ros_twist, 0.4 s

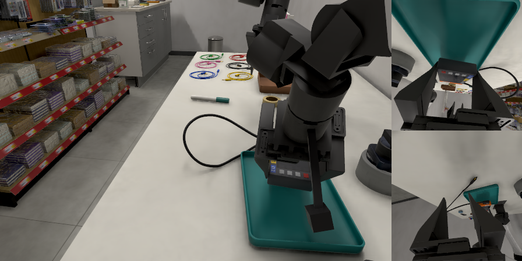R 258 -217 139, 13 48 -87, -99 12 -8, 46. L 198 126 71, -2 -53 -85, 100 -4 0, 70. Camera 269 490 347, 20 -85 -49, -97 -23 0

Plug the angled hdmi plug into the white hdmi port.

right_twist: {linear: {x: 0.000, y: 0.000, z: 0.000}, angular: {x: 0.00, y: 0.00, z: 0.00}}
right_gripper: {position: 0.046}
left_twist: {linear: {x: -0.036, y: 0.048, z: -0.098}, angular: {x: 0.00, y: 0.00, z: 0.05}}
left_gripper: {position: 0.060}
